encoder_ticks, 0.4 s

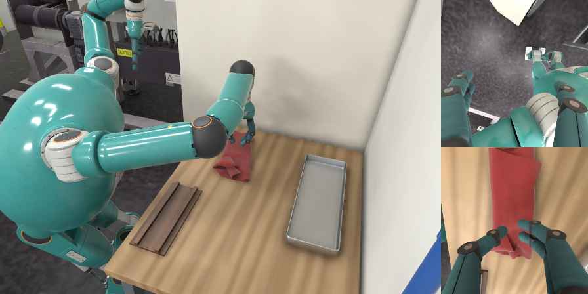R joints 124 44 -76 85 -78 94 -97, 529 -29 952, 0 0 -100, 97 -24 0, 17, tips 0 -20 147, 12 13 147, -12 14 147. L joints 104 128 -28 134 -30 113 -38, 197 328 1099, -11 -1 -99, 0 -100 1, 126, tips 0 75 145, 12 -74 147, -12 -74 147. Torso joints 384. Base. Camera 340 -891 1583, 12 79 -60, 99 -14 1
3455,2545,1188,3018,1157,3121,945,17,0,-20,147,12,13,147,-12,14,147,3228,3506,1726,3567,1706,3331,1611,126,0,75,145,12,-74,147,-12,-74,147,384,0,0,2048

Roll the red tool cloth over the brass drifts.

3454,2545,1188,3018,1157,3121,945,76,0,-57,148,12,42,152,-12,42,152,3228,3506,1726,3567,1706,3331,1611,126,0,75,145,12,-74,147,-12,-74,147,384,0,0,2048
